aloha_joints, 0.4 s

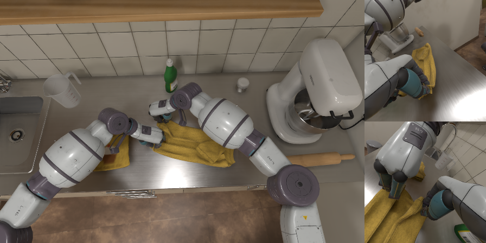R joints 123 -4 -93 53 115 -58 -36, 816 319 74, 0 0 -100, 7 100 0, 0, tips 20 44 154, 29 63 155, 6 63 154. L joints 133 67 -104 98 125 -64 -56, 693 332 75, -1 0 -100, -19 98 1, 0, tips 20 -45 154, 29 -66 155, 5 -65 155. Torso joints 390. Camera 440 171 941, 40 6 -91, 14 -99 0
[2.324, 1.175, -1.817, 1.716, 2.173, -1.120, -0.984, 0.00, 0.020, -0.045, 0.154, 0.029, -0.066, 0.155, 0.005, -0.065, 0.155, 2.152, -0.062, -1.624, 0.925, 2.003, -1.009, -0.627, 0.00, 0.020, 0.044, 0.154, 0.029, 0.063, 0.155, 0.006, 0.063, 0.154, 0.390]

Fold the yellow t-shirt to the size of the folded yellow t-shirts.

[2.372, 1.143, -1.804, 1.743, 2.161, -1.146, -0.895, 0.00, 0.025, -0.080, 0.139, 0.029, -0.043, 0.146, 0.007, -0.054, 0.149, 2.188, 0.005, -1.606, 0.997, 2.020, -1.024, -0.611, 0.00, 0.025, 0.079, 0.140, 0.028, 0.040, 0.144, 0.007, 0.054, 0.149, 0.390]
